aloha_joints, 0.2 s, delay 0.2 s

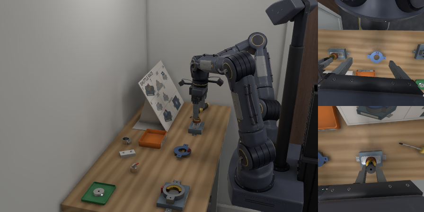R joints 41 21 53 109 -40 68 -156, 404 -245 960, 0 0 -100, 9 -100 0, 26. L joints -49 25 -3 94 -13 76 51, 343 -31 1062, 0 0 -100, 0 100 0, 110. Torso joints 483. Base. Camera -4 1431 1737, 32 -86 -40, -94 -34 0
[-0.864, 0.430, -0.054, 1.643, -0.221, 1.331, 0.893, 1.00, 0.724, 0.369, 0.926, 1.904, -0.695, 1.185, -2.725, 0.24, 0.483, 0.000, 0.000, 0.000]

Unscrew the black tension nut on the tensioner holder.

[-0.864, 0.430, -0.054, 1.643, -0.221, 1.331, 0.893, 1.00, 0.725, 0.369, 0.926, 1.903, -0.693, 1.186, -2.727, 0.33, 0.483, 0.000, 0.000, 0.000]
